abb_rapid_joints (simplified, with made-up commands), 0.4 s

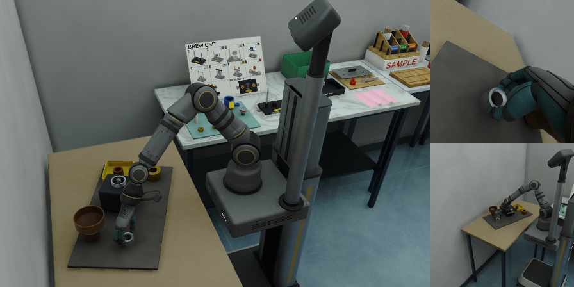R joints 24 32 35 108 18 16 -56, 520 120 39, 0 0 -100, 75 67 0, 32, tips 13 16 104, 20 61 106, 5 60 105. Torso joints 509. Base. Camera 590 1037 1063, -30 -75 -59, -94 35 3
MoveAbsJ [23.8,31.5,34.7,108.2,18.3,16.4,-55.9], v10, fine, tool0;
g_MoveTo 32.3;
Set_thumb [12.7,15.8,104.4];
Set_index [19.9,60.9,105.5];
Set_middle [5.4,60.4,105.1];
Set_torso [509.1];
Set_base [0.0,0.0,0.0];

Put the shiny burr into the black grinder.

MoveAbsJ [25.2,23.0,34.9,106.8,19.5,24.9,-52.4], v150, fine, tool0;
g_MoveTo 17.3;
Set_thumb [14.7,40.1,97.5];
Set_index [18.8,46.9,102.5];
Set_middle [5.3,49.1,101.1];
Set_base [0.1,0.0,0.0];
